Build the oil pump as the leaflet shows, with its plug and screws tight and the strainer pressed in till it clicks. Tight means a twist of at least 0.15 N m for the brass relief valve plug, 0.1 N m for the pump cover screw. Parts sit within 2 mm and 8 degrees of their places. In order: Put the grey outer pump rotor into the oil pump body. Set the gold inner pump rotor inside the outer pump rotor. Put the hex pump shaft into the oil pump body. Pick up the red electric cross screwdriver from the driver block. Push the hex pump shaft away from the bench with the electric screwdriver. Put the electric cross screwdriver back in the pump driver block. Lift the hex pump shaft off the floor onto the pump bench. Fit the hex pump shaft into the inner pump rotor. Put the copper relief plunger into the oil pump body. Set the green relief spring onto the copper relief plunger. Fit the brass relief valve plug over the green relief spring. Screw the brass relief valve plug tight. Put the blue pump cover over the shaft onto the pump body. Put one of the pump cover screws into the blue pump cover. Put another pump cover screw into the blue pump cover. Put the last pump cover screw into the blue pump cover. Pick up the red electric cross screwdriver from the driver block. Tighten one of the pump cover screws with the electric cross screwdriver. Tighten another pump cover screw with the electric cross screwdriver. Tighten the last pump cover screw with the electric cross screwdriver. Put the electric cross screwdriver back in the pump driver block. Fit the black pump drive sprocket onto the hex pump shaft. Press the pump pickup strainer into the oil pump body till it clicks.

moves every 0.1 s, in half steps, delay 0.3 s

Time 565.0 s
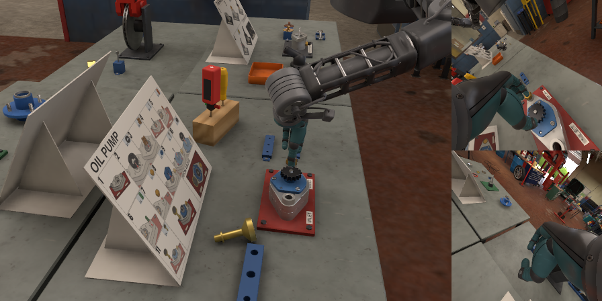C532 R487574681500600500402500481013t517527607i517567608m506543574r490541566e572572733 L541636460499600500471499404053t515487624i521419625m504419625r488418622e612560455

hold
Lt500501500i500499500
Lt500506501i500493501m501496501r500506498
Lt500515501i501487501m501488501r500524488
Lt500521499i502480499m502480500r502540465
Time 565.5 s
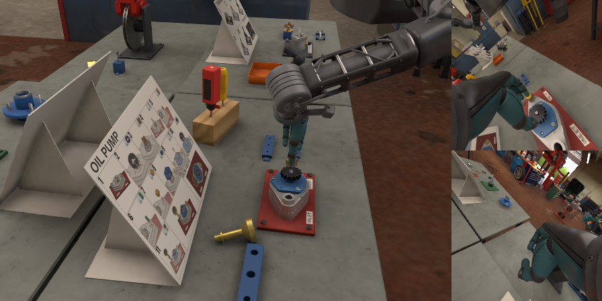C532 R486574681500600500402500481013t517527607i517567608m506543574r490541566e572572733 L541635460499600500471500404053t515487624i521419625m504419625r488418622e613560455

Lt500518498i502482498m502480499r502533451
Lt500511498m502486499
Lr501503481
Lm500498500r500499492
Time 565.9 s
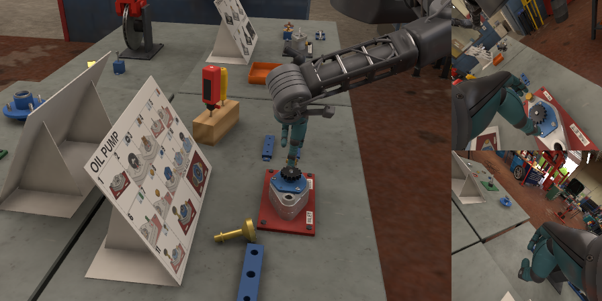C532 R486574681500600500402500481013t517527607i517567608m506543574r490541566e572572733 L541635460499600500471500404080t515501625i522406626m505407626r488444608e613560455

hold
B501503500
B505513499
B511528499
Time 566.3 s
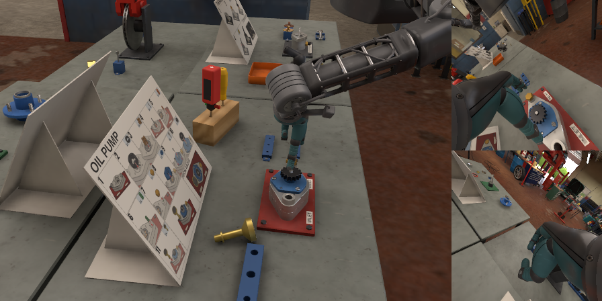C532 R487574681500600500402500481013t517527607i517567608m506543574r490541566e572572733 L541635460499600500471500404096t515512623i524394624m506394625r490460567e613560455

B516542498
B520553498
B522558497
B523559497
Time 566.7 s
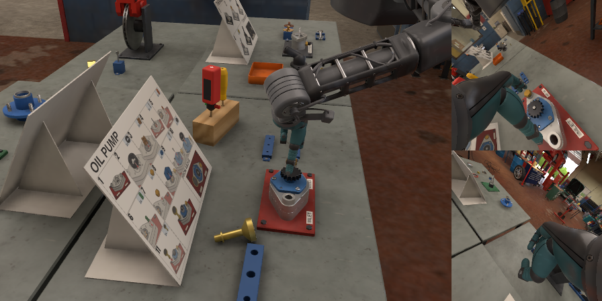C532 R485574675500600500402500481013t517527607i517567608m506543574r490541566e572572728 L540635454499600500470500405096t515512623i524394624m506393625r490459566e611560450

B521555498
B517547498
B512534499
B507519499
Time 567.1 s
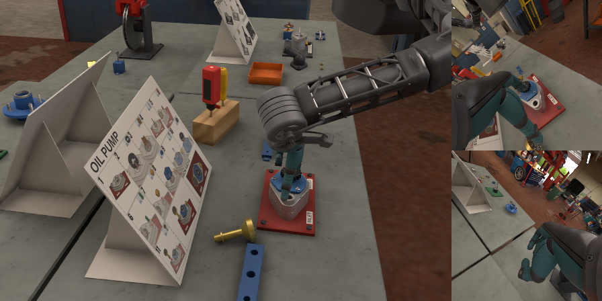C532 R481574651500600500402500482013t517527607i517567608m506543574r490541566e568572705 L534635429499600500470500405096t515512623i524394624m506393625r490459566e606560426

hold
hold
hold
hold
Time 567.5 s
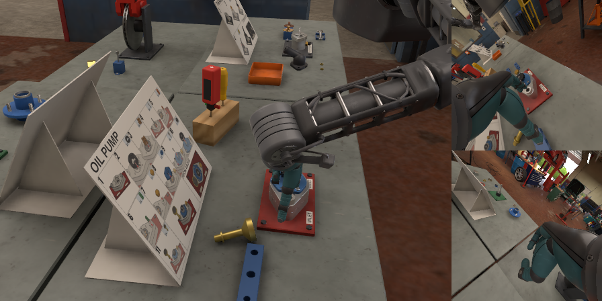C532 R479574638500600500402500482013t517527607i517567608m506543574r490541566e566572689 L531634416499600500469500405096t515512623i524394624m506393625r490459566e603560410

hold
hold
hold
L500482500
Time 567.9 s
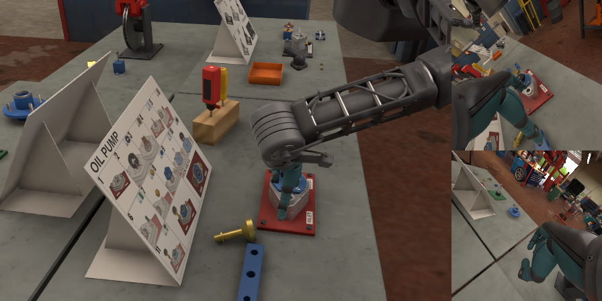C532 R480574639500600500402500482013t517527607i517567608m506543574r490541566e566572690 L531635417499600500469500405096t515512623i524394624m506393625r490459566e603560411

L494470500500498500500
L475480502499488496500
L451506504498478491500t500490501i500505501m500506500
L431530505499468489500t500484501i500512501m500512500
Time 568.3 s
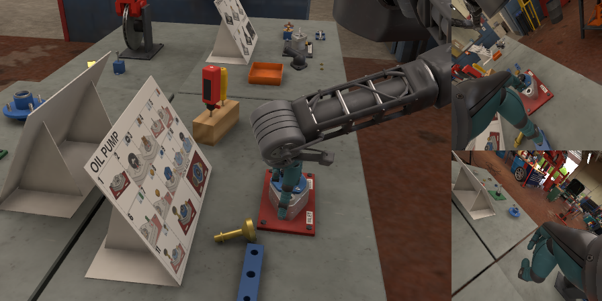C532 R480574639500600500402500482013t517527607i517567608m506543574r490541566e566572690 L531633417499600500469500405096t515512623i524394624m506393625r490459566e603559411

L420544505499464489500t500485501i500514501m500512500
L416552506499462487500t500488500i500511500m500512500
L416552506499462487500t500486500i500511500m500512500
L422546505499466489500t500486500i500511500m500512500
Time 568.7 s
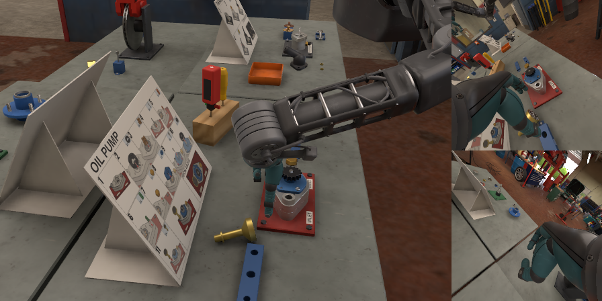C532 R479574639500600500402500482013t517527607i517567608m506543574r490541566e566572690 L523634417504600499482500402088t515503624i523400626m506399625r490459566e596563412

L437540503500472492500t500487500i500511500m500512500
L461534500499482496500t500497500i500511500m500512500
L482528500t500498500i500505500m500505500
L496516499498498500500t500498500i500505500m500505500
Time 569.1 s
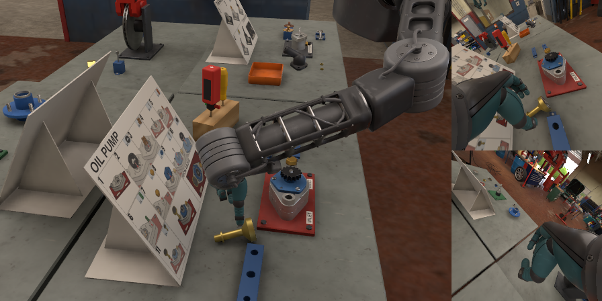C532 R479574639500600500402500482013t517527607i517567608m506543574r490541566e566572690 L506645419514599502510500401052t515484624i523418626m506417626r490459566e580572418

hold
L500500500i500503499m500503499
L500500500t500492499i500506499m500506499r500500498
Lt500499500i501500500m500501500r500501500
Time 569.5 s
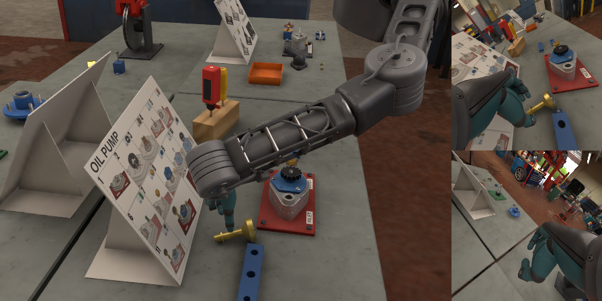C532 R480574639500600500402500482013t517527607i517567608m506543574r490541566e566572690 L502649419516599502516500401039t515480624i523426626m506426626r490459566e574575422

Lt500501500i500499500
Lr500500501
L500500502i500499500
Lm500499500
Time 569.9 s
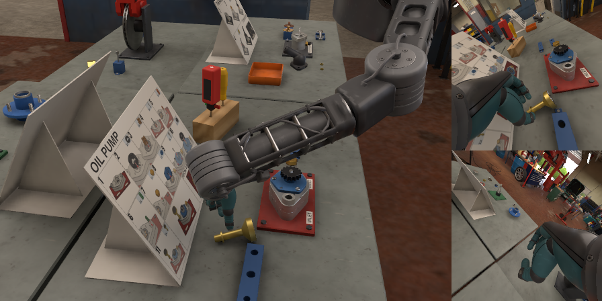C532 R480574639500600500402500482013t517527607i517567608m506543574r490541566e566572690 L502649419516599502516500401031t515476624i524430625m506430625r490460565e574575422

hold
hold
L500480502e504486493
L499466506
L496488509500504500500
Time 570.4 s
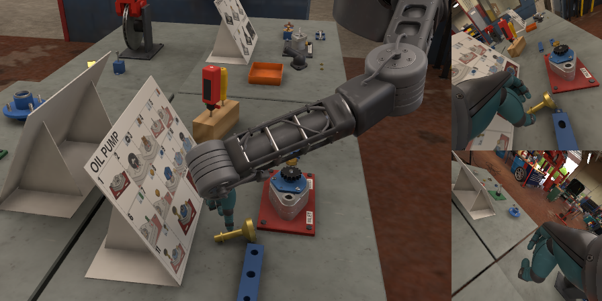C532 R480574639500600500402500482013t517527607i517567608m506543574r490541566e566572690 L502649419516599502516500401036t515479624i524428625m506428625r490460566e574575422

L497524514502506500500
L497532514
L499514506500502500500
hold
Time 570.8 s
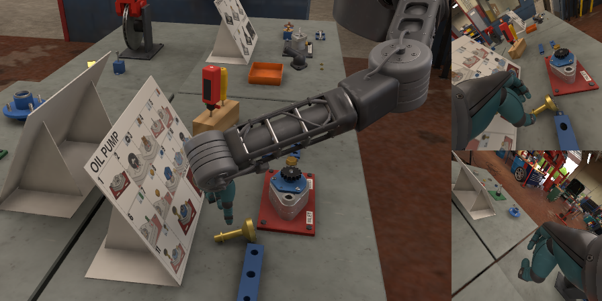C532 R480574638500600500402500482013t517527607i517567608m506543574r490541566e566572690 L502647420516599502514500401036t515479624i524428625m506428625r490460566e575573420

hold
hold
L505514503
L509528506
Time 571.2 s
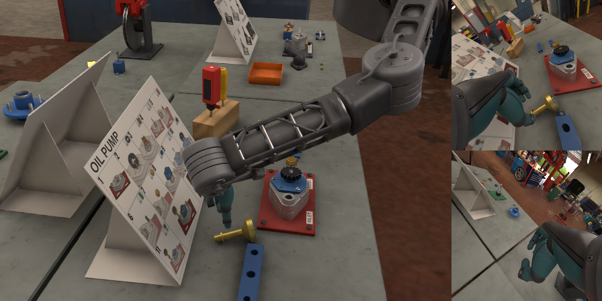C532 R480574638500600500402500482013t517527607i517567608m506543574r490541566e566572690 L501649421515599502513500401036t515479624i524428625m506428625r490460566e573575422

L514544512
L513552514
L512550509
L507542504
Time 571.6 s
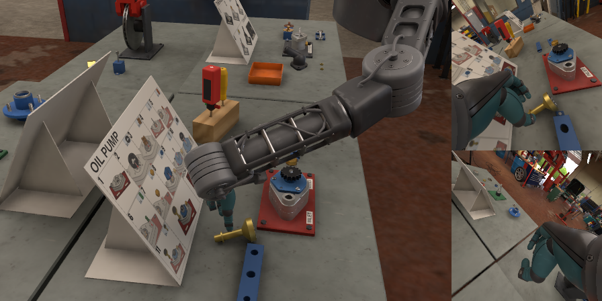C532 R480574638500600500402500482013t517527607i517567608m506543574r490541566e566572690 L502653422516599502513500401036t515479624i524428625m506428625r490460566e573576422

L504530501
L502520500
L502510500
hold
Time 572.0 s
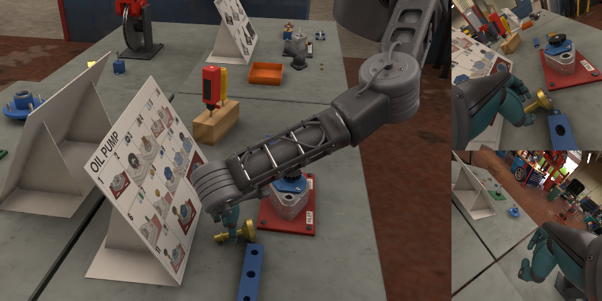C532 R480574639500600500402500482013t517527607i517567608m506543574r490541566e566572690 L504662424516599502513500401036t515479624i524428625m506428625r490460566e573580424

hold
Lt500495500i500504500m500505500
hold
Lt500495500i500504500m500505500
Lt500496500i500504500m500505500
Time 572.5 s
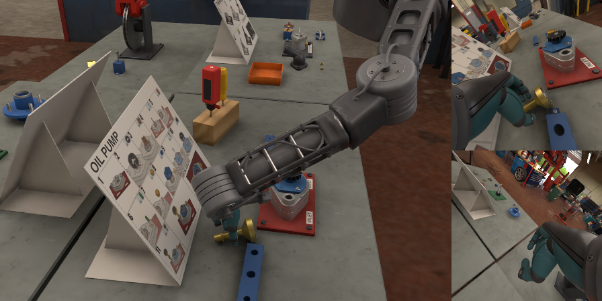C532 R480574639500600500402500482013t517527607i517567608m506543574r490541566e566572690 L505664424516599502513500401036t515479624i524428625m506428625r490460566e573581425

Lt500496500i500504500m500505500
Lt500496500i500504500m500505500
Lt500496500i500504500m500505500
Lt500496500i500504500m500505500
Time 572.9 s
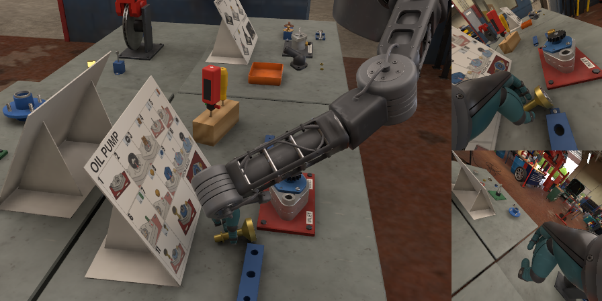C532 R480574639500600500402500482013t517527607i517567608m506543574r490541566e566572690 L505664424515599502513500401025t515473624i524433625m506434625r490460566e573581424

Lt500496500i500504500m500505500
Lt500501500i500505500m500501500
Li500505500
Lt500497499i499500500m500502499
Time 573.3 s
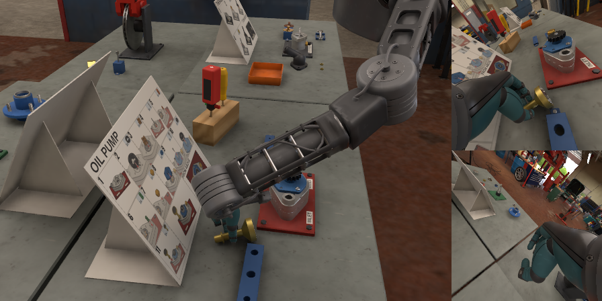C532 R480574639500600500402500482013t517527607i517567608m506543574r490541566e566572690 L505664424515599502513500401015t515469624i524438625m506440626r490460566e573581424

Lt500490498i499501499m500505498r500500499
Lt501485496i499503498m500507497r500500497
Lt501484496i499506498m500508497
L500500500r500500497
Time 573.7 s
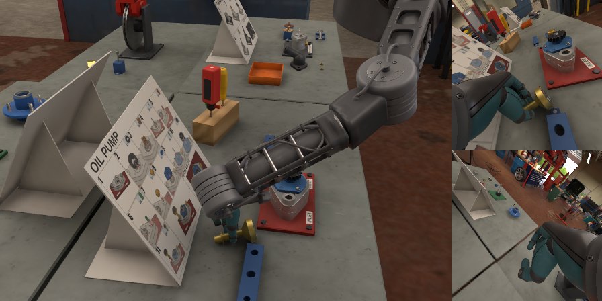C532 R480574639500600500402500482013t517527607i517567608m506543574r490541566e566572690 L505664424515599502513500401014t515470625i524441626m506441626r490460566e573581424

Lr500500497
Li499507498m499508496
Lr500499497
hold
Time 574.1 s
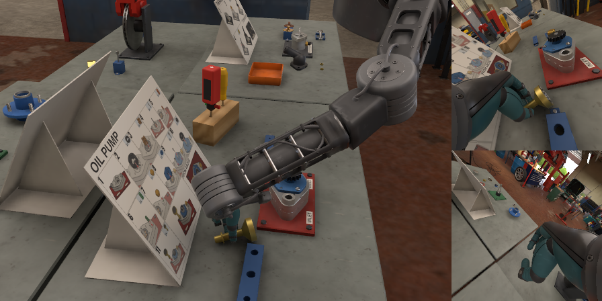C532 R480574639500600500402500482013t517527607i517567608m506543574r490541566e566572690 L505664424515599502513500401011t515466624i524440625m507441626r490460563e573581424

L500488500t501483494i499508497m499510496r500499497
L500466500t502482493
L502448500501494496500r500499498e517470480
L510444502503482486500r500499498
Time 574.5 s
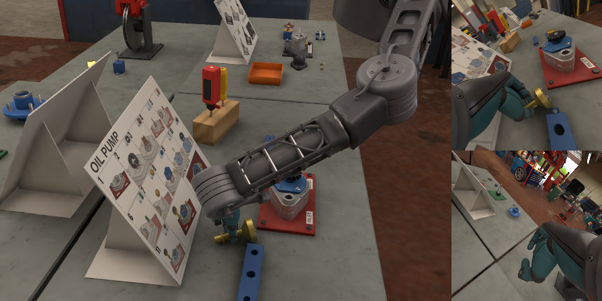C532 R480574639500600500402500482013t517527607i517567608m506543574r490541566e566572690 L505664424515599502513500401010t515467625i524441625m506441625r490459559e573581424

L517452506506468477500
L524468512510456468500
L528478513516448463500
L530482512518444461500
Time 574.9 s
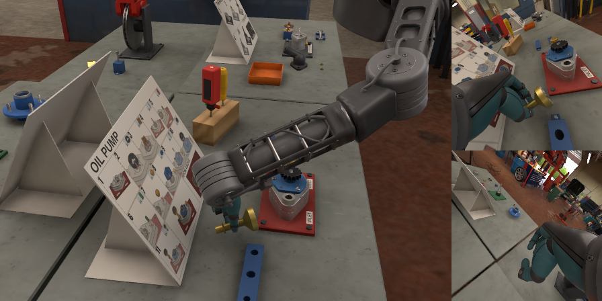C532 R480574638500600500402500482013t517527607i517567608m506543574r490541566e566572690 L505656424519598504518500402010t516467624i524441625m506442626r490458557e576577421

L532482510521444464500
L534482511525446467500
L535484509530446470500
L535484509532444473500
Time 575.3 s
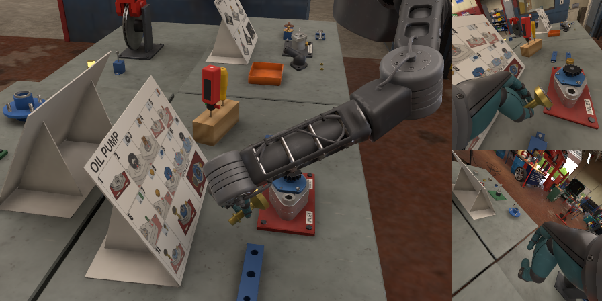C532 R480574639500600500402500482013t517527607i517567608m506543574r490541566e566572690 L511651427536592518545500411010t516467624i524441625m506442626r490457556e581575419

L537484509535444474500e560480482
L539484510536446478500
L533486508533454484500
L523490506523466489500
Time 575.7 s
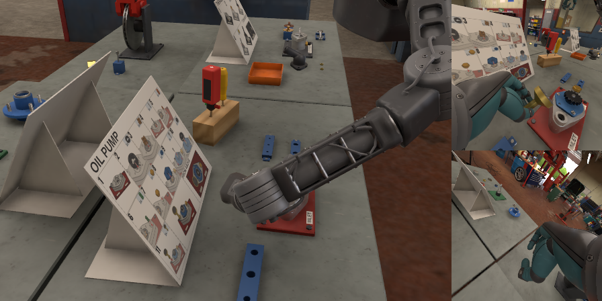C532 R479574639500600500402500482013t517527607i517567608m506543574r490541566e566572690 L518646431541574553578501438010t516467624i524441625m506442626r490457556e591574415

L515494506516478496500
L511496505513482497500e527496499
L513496505513482497500e533508500
L515496506514482495500e540516504
